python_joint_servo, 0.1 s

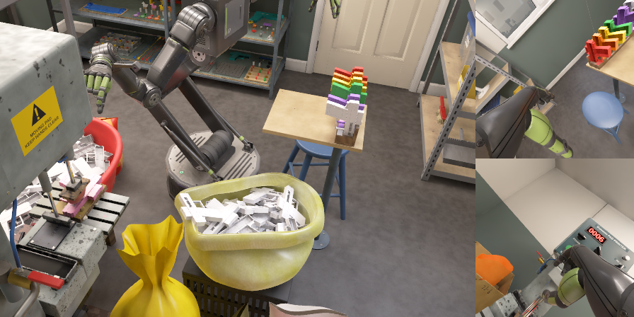R joints -17 40 103 105 51 -65 -31, 100 -789 299, 33 -71 -62, 50 -42 75, 35, tips 15 12 124, 15 81 125, 6 44 74, -10 40 66, -21 39 59. L joints 90 89 -59 131 85 -85 42, 364 339 262, 0 0 -100, -100 0 0, 96, tips 15 12 123, 21 -106 124, 4 -106 125, -13 -107 122, -28 -104 102. Torso joints 332. Base. Camera 899 -1493 975, -34 68 -65, 88 48 4
right.servo_j([-0.300, 0.699, 1.798, 1.841, 0.892, -1.128, -0.540])
right.gripper.move(0.035)
right.move_thumb(0.015, 0.012, 0.124)
right.move_index(0.015, 0.081, 0.125)
right.move_middle(0.006, 0.044, 0.074)
right.move_ring(-0.010, 0.040, 0.066)
right.move_little(-0.021, 0.039, 0.059)
left.servo_j([1.564, 1.556, -1.038, 2.294, 1.485, -1.488, 0.740])
left.gripper.move(0.096)
left.move_thumb(0.015, 0.012, 0.123)
left.move_index(0.021, -0.106, 0.124)
left.move_middle(0.004, -0.106, 0.125)
left.move_ring(-0.013, -0.107, 0.122)
left.move_little(-0.028, -0.104, 0.102)
torso.move(0.332)
base.move(0.000, 0.000, 0.000)

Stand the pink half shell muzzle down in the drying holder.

right.servo_j([-0.421, 0.659, 1.839, 1.787, 1.084, -1.122, -0.882])
right.move_index(0.015, 0.082, 0.125)
right.move_middle(0.006, 0.044, 0.073)
right.move_ring(-0.010, 0.040, 0.065)
